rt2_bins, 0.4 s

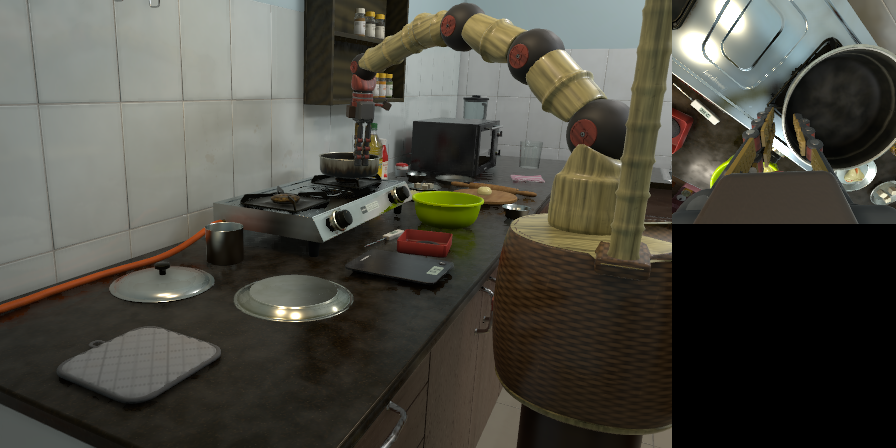R 732 -417 199, 4 -4 -100, 70 -72 6, 30. Base. Camera 7 1172 425, 44 -87 -25, -89 -46 2

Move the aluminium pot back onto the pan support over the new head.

0 128 128 112 128 128 128 197 128 128 128
